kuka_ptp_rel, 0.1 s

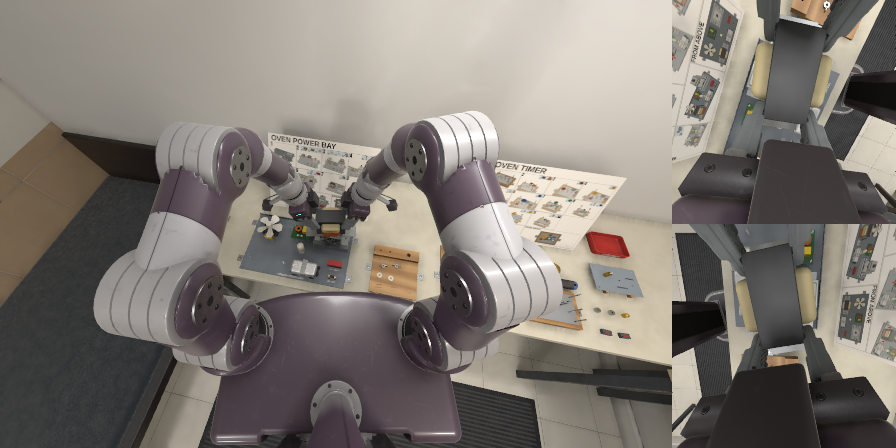R joints -14 11 48 91 37 29 -108, 422 -37 241, 0 31 -95, 100 -1 0, 46. L joints -9 7 56 86 35 33 -112, 424 60 241, 0 -32 -95, -100 1 0, 46. Torso joints 906. Base. Camera 36 -3 907, 48 0 -88, -1 -100 0

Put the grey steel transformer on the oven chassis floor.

R: PTP_REL {A1 0.02, A2 -0.14, A3 0.07, A4 0.11, A5 0.07, A6 -0.04, A7 -0.10}
R: GRIP(35.8)
L: PTP_REL {A1 -0.06, A2 -0.12, A3 0.03, A4 0.11, A5 0.03, A6 -0.06, A7 0.02}
L: GRIP(35.6)
SET_base({forward -10.7, left 28.1, turn_left -1.42})
